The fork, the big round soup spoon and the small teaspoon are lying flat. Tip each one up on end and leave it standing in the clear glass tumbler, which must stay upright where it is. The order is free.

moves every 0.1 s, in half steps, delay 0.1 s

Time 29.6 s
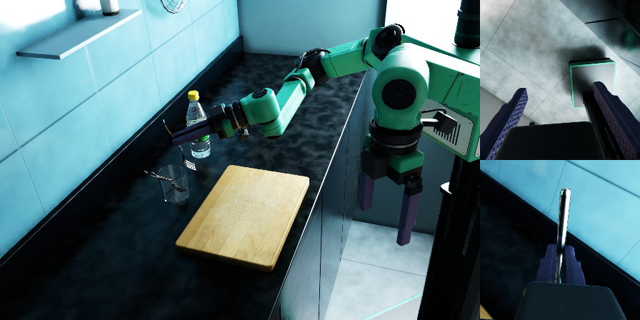C534 R447649498404523485480479596008e545637567 L546629387501600500460500592080e618591383

R469492558463506519500
R474498547478502512500
R482500534490500505500
R493498519
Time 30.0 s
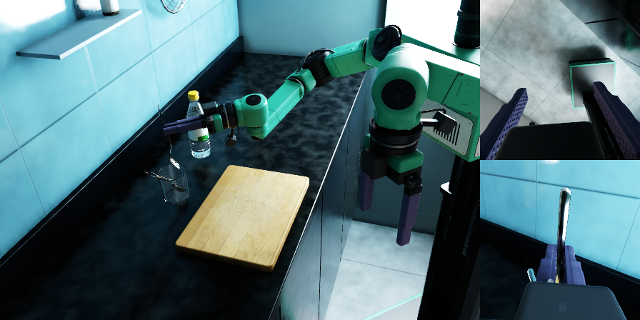C534 R440648509402509485484500599008e549639571 L546629387501600500460500592080e618591383

hold
hold
hold
R502510501500502500508e497500495
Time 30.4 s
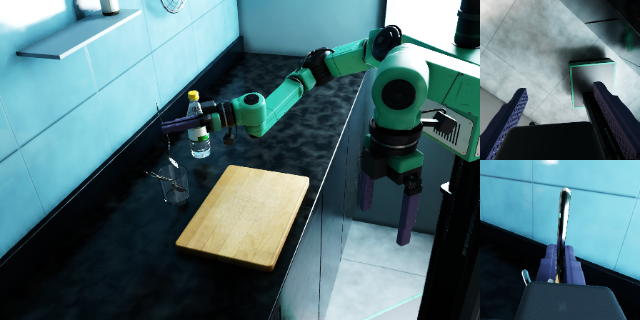C534 R439648511402508485485500599008e550639572 L546629387501600500460500592080e618591383

R502526501
R502542499
R504556501499500502500
R504558501
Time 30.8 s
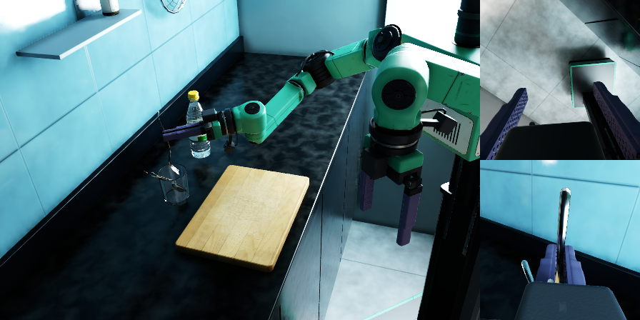C534 R439655511401508485485500599008e550640570 L546629387501600500460500592080e618591383

R502552499
R502542499
R504532499
R504522501
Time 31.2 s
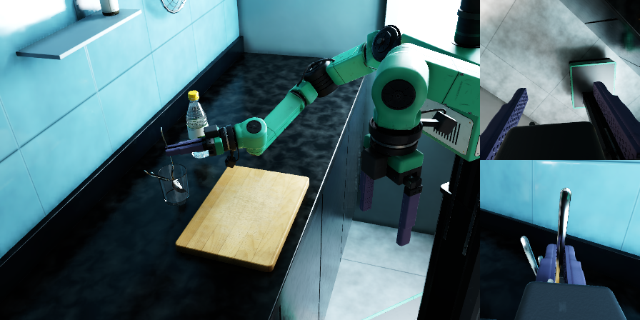C534 R439666510401507485485501599008e551645567 L546629387501600500460500592080e618591383

R502512501500500500520
R502504501
hold
hold
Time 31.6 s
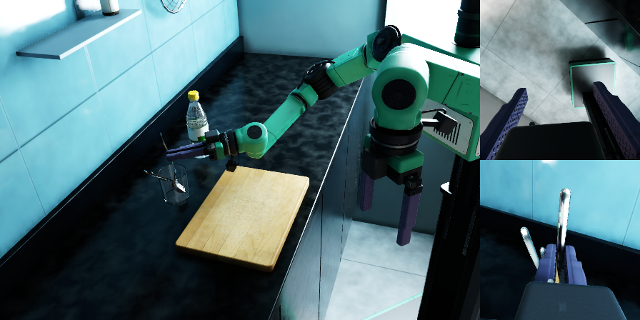C534 R439669510401508485485501599025e551647566 L546629387501600500460500592080e618591383

hold
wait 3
R501498502
hold
R501498502
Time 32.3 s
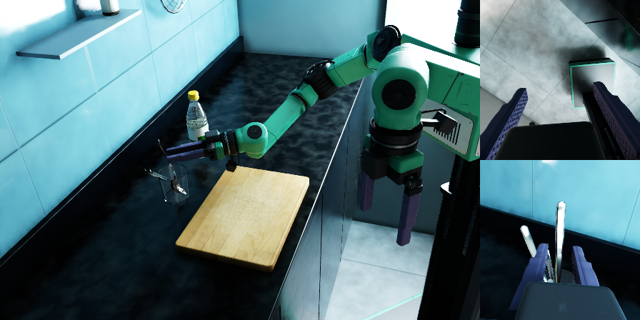C534 R439669511401508485485501599028e551647566 L546629387501600500460500592080e618591383

hold
hold
R518494501500500500503
R537488502501500498511e508486523
R558476508e516472540
